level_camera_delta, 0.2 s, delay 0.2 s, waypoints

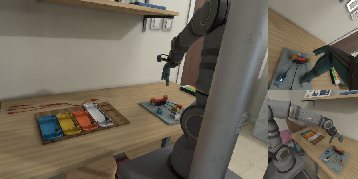R 180 244 858, 0 100 0, -1 0 100, 81, tips 13 -10 103, 20 89 104, 5 90 105. Base. Camera 409, 3 33 94, 100 -9 0

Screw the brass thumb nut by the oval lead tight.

R501499500500498500500t500500500i500500500m500500500 B500500500
